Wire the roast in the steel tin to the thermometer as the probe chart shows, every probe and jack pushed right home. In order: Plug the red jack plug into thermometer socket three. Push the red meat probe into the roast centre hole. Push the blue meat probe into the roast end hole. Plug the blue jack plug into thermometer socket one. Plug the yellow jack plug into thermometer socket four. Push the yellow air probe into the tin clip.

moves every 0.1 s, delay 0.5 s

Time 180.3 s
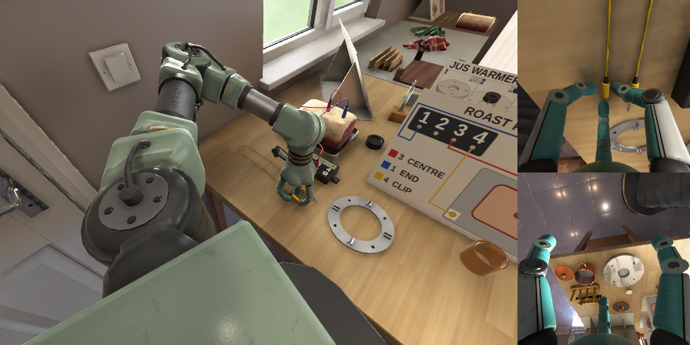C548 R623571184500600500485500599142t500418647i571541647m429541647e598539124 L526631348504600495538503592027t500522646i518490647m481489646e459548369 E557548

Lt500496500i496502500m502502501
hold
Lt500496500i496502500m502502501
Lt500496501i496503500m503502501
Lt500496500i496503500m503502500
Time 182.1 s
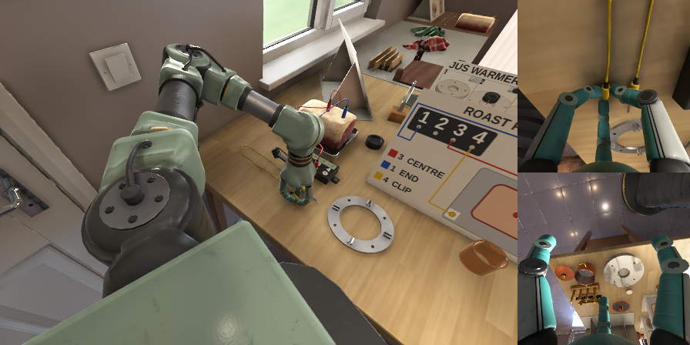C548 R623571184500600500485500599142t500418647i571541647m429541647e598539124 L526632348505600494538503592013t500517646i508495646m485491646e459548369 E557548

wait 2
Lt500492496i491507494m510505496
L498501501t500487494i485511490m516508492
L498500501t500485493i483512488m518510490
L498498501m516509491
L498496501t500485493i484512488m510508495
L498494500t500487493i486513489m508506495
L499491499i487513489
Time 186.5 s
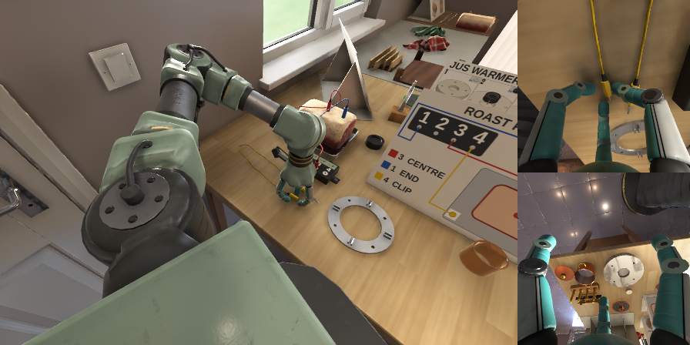C548 R623571184500600500485500599142t500418647i571541647m429541647e598539124 L526631348503600496538503592027t500522646i519489646m481489647e460548369 E557548

L498496501500489500500
L499498500500494500500
hold
hold
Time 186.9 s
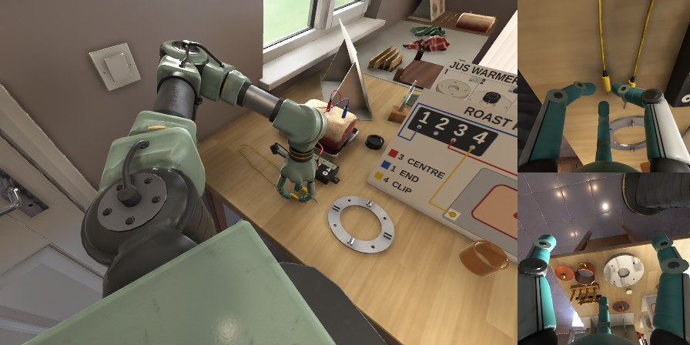C548 R623571184500600500485500599142t500418647i571541647m429541647e598539124 L526627349504600496526503596027t500522646i519489646m481489647e458546368 E557548

hold
L500503501501499501500
L500508502501498501500
L500510502501498501500
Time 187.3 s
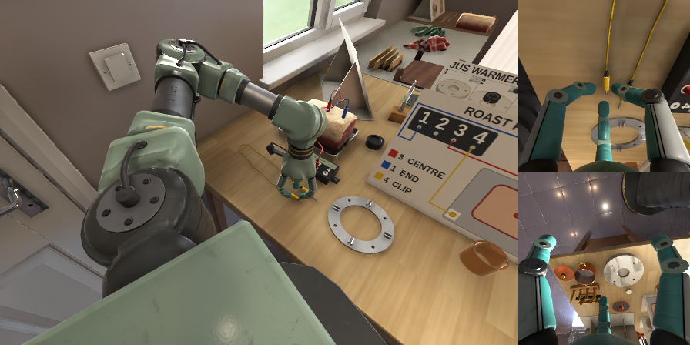C548 R623571184500600500485500599142t500418647i571541647m429541647e598539124 L526626349504600496516503599027t500522646i519489646m481489647e458546368 E557548

L499509502
L499505501
L499503500
hold
hold
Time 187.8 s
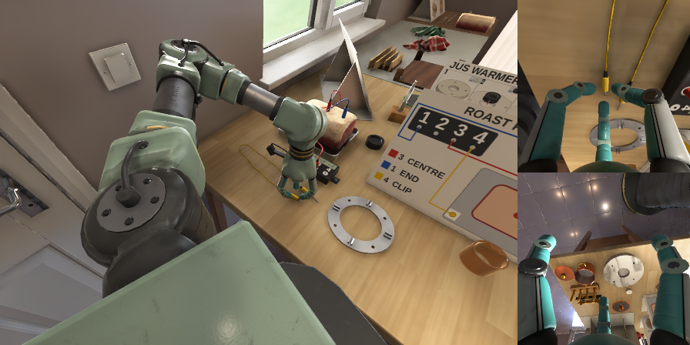C548 R623571184500600500485500599142t500418647i571541647m429541647e598539124 L526628349503600497514502599027t500522646i519489646m481489647e459547369 E557548

hold
L498499500500502499500
L498500501499503499500
L498501501
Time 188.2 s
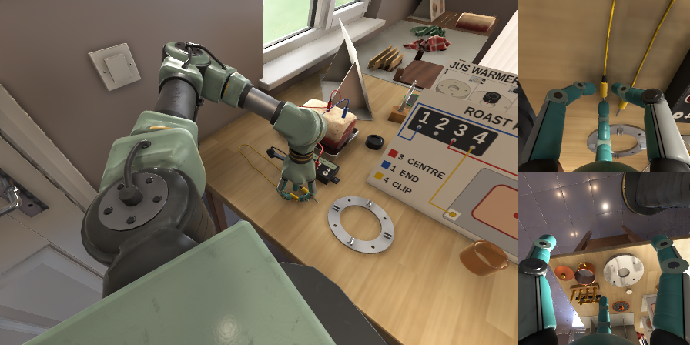C548 R623571184500600500485500599142t500418647i571541647m429541647e598539124 L526630350503600498514502599027t500522646i519489646m481489647e460548369 E557548

L498502500499501499500
L499503500
L499503500
L499503500
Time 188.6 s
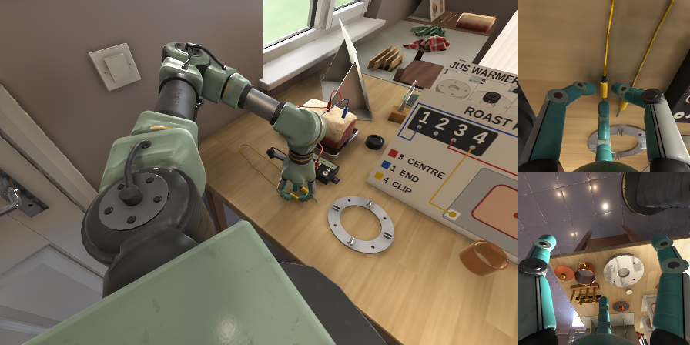C548 R623571184500600500485500599142t500418647i571541647m429541647e598539124 L526630350504600497516502599027t500522646i519489646m481489647e459548368 E557548

L499503500
hold
hold
Lm499499501
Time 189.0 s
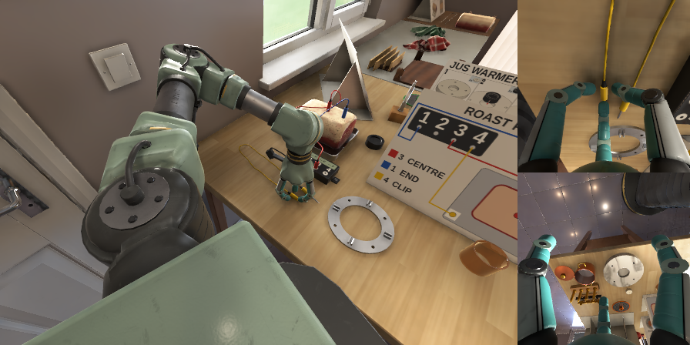C548 R623571184500600500485500599142t500418647i571541647m429541647e598539124 L526632350505600496517503599028t500522646i519489646m481489647e459549368 E557548

Lm498499501
hold
Lt500496500i497502500
hold
Lt500496500i497502500
Lt500495500i496502500
Li496502500
Lt500495500i496502500
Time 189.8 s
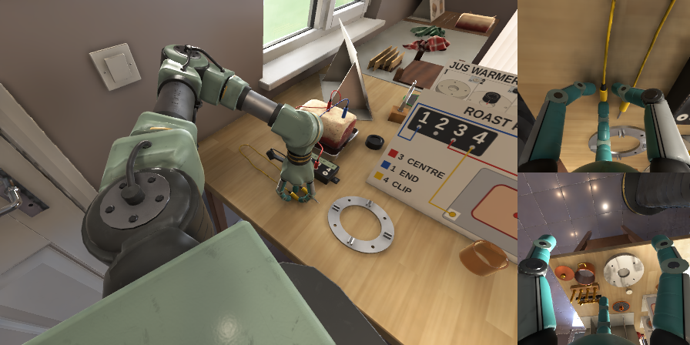C548 R623571184500600500485500599142t500418647i571541647m429541647e598539124 L526632350505600496517503599027t500522646i519489646m481489646e459549369 E557548

Lt500495500i496503500
Lt500501500i496503500
Lt500498498i497503498m503502499
Lt500496497i495503496m505503498
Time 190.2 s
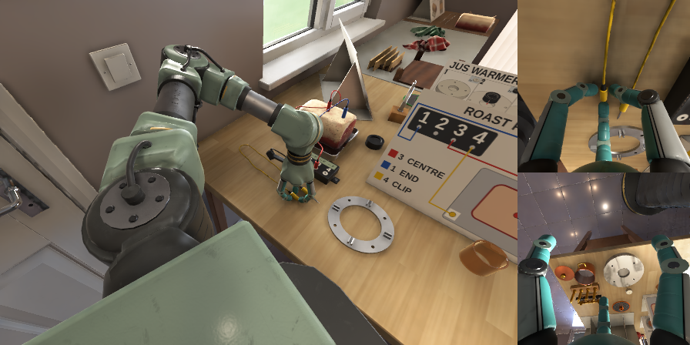C548 R623571184500600500485500599142t500418647i571541647m429541647e598539124 L526632350505600496517503599021t500515646i515491646m481489646e459549369 E557548

Li496503497
hold
hold
Li495503498
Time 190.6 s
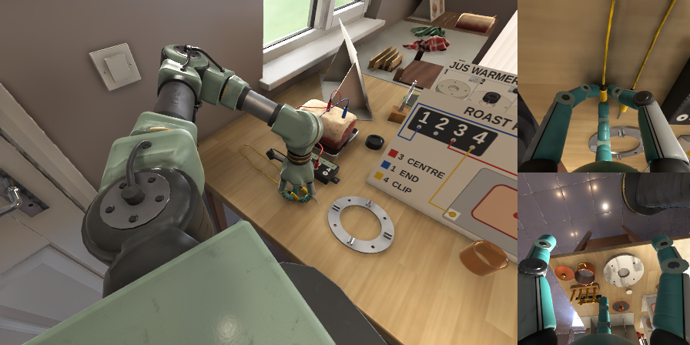C548 R623571184500600500485500599142t500418647i571541647m429541647e598539124 L526632350505600496517503599018t500514647i512493647m481489646e459549369 E557548

hold
hold
hold
L498501500
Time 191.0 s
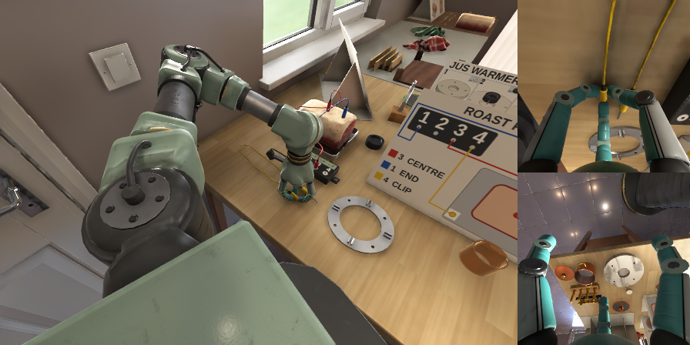C548 R623571184500600500485500599142t500418647i571541647m429541647e598539124 L526632350505600496517503599016t500513646i512493646m482489645e459549369 E557548

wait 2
Lt500492497i491506495m508505498
L498500500t500487494i485510490m514509494
L498499500t500485493i482511488m516510492
L498498500i483512488
L498496500t500486492m510505495
L498494500i484514488
